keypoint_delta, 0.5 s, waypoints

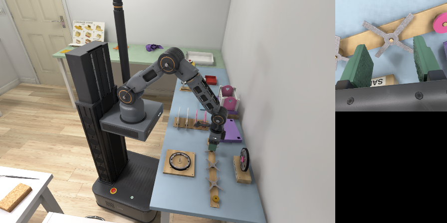R 257 724 702, 0 100 0, 30 0 95, 57. Base. Camera 785, 1 59 81, 100 -2 0

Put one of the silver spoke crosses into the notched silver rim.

R502532499 B500500500
